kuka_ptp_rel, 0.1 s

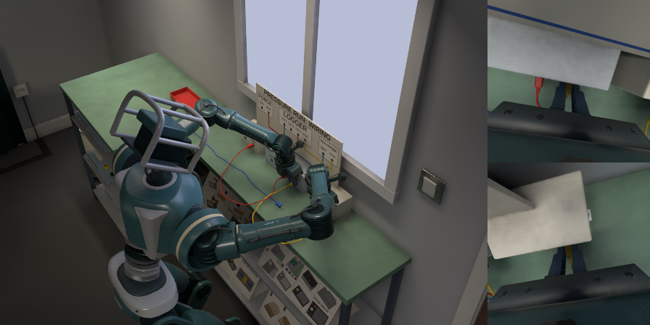R joints 100 30 -111 85 -93 66 -124, 573 -151 43, 26 0 -97, 2 -100 0, 13. L joints 99 13 -111 76 -90 67 -116, 573 39 43, 26 -1 -97, 0 -100 1, 12. Torso joints 322. Base. Camera -383 -1109 1371, 42 65 -64, 83 -56 -3

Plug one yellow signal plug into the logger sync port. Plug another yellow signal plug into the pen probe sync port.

R: PTP_REL {A1 -0.07, A2 -0.09, A3 0.02, A4 -0.23, A5 0.08, A6 0.01, A7 -0.16}
R: GRIP(31.9)
L: PTP_REL {A1 -0.09, A2 -0.07, A3 0.01, A4 -0.21, A5 0.04, A6 0.00, A7 -0.15}
L: GRIP(33.8)
